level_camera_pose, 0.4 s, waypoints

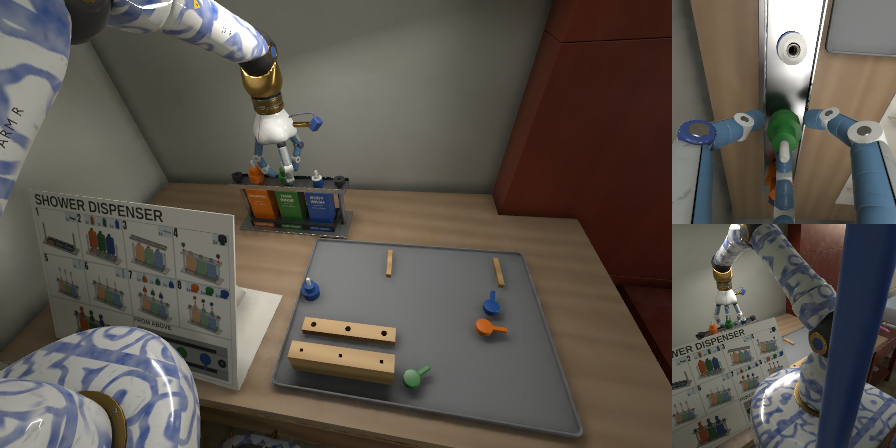R -154 382 603, 0 100 0, -60 0 -80, 44, tips 0 -30 146, 26 15 146, -26 15 146. Base. Camera 538, -6 68 73, 100 9 0
R462595401500600500440500420044t500500500i500500500m500500500 B500500500

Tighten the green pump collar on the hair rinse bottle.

R461596401500600500440500420030t500507500i493496500m507497500
